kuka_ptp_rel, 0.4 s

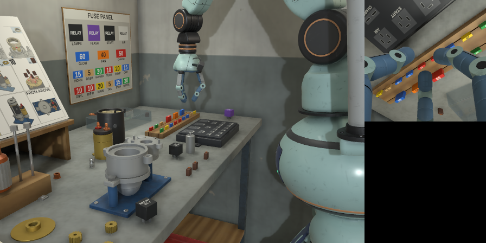R joints 22 25 111 4 37 -46, 414 -171 123, 0 0 -100, 93 37 0, 25, tips 0 -22 147, 17 10 147, -17 10 147. Torso joints 282. Base. Camera -36 836 329, 41 -88 -26, -91 -42 0

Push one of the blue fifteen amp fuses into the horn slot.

PTP_REL {A1 -3.52, A2 6.67, A3 -6.48, A4 -0.52, A5 -0.28, A6 19.02}
GRIP(0.0)
SET_thumb({thumb_x 0.0, thumb_y 18.5, thumb_z -11.5})
SET_index({index_x -26.0, index_y -14.7, index_z -17.7})
SET_middle({middle_x 26.4, middle_y -15.1, middle_z -17.7})
